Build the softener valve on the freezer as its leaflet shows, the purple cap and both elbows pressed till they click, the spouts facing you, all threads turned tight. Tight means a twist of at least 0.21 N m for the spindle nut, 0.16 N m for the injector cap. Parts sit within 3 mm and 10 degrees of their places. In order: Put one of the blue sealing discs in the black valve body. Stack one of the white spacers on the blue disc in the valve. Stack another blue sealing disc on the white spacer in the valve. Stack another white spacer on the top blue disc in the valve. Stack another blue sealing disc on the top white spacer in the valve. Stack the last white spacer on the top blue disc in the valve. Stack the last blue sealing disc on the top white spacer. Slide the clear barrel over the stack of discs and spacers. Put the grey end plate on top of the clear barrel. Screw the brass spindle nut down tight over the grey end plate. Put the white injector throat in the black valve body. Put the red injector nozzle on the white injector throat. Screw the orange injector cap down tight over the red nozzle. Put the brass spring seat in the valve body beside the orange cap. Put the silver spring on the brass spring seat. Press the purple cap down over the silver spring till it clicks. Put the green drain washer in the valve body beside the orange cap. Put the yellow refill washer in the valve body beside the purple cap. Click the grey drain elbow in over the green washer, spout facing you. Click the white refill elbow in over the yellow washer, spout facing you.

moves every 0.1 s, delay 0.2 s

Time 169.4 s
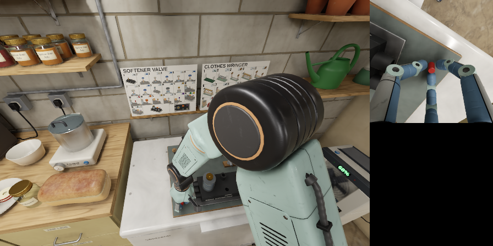C539 R498671318500600500402500483016t500484646i514509646m486508647e525531287

Rt500505500i496497500m505497500
Rt500501499i499499499m502499498
Rt500504498i495497497m507496496
R500500500t500504497i494497496
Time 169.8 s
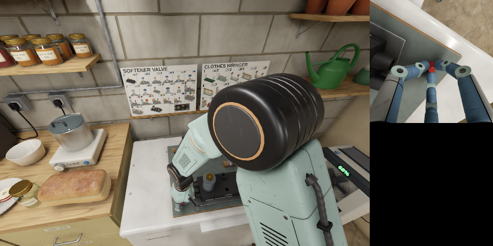C539 R498670318500600500402500483010t500488647i512507647m489506648e525531287

R500497500
R500492501m506497497
R501482500i495497498
R502472501500499500500
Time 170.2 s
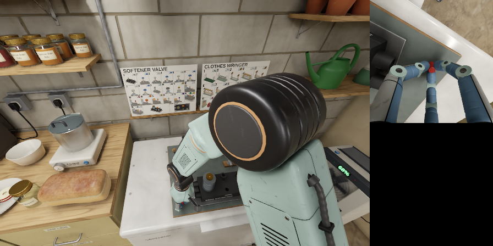C539 R498669318500600500402500482009t500488646i512507646m490506647e525530286

R505461502500498500500
R510454505500497500500
R517454508500497500500
R524457512499496499500
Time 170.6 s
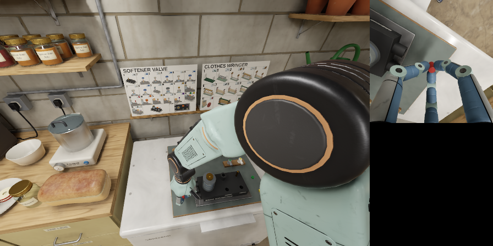C539 R500653319500600500402500480009t500488646i512507646m490506647e534522276

R532462516499496499500
R537471519500497500500
R542482522500497500500
R545491523500496499500
